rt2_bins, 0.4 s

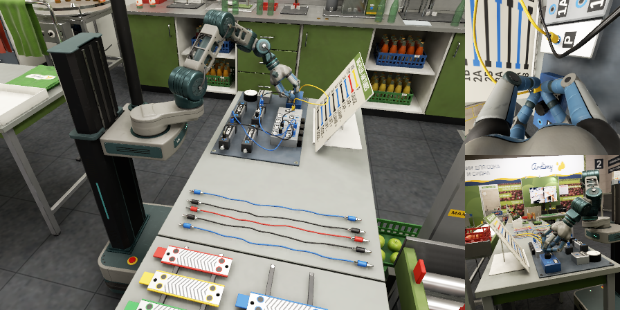R 620 355 926, 63 -24 -74, -49 62 -61, 9, tips 0 -19 156, 9 0 151, 0 9 151, -18 0 156. Base. Camera 572 -1043 1584, -14 80 -59, 99 17 -1

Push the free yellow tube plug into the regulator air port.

0 128 130 130 128 128 128 255 128 128 128 128 128 128 128 128 128 128 128 128 128 128 128
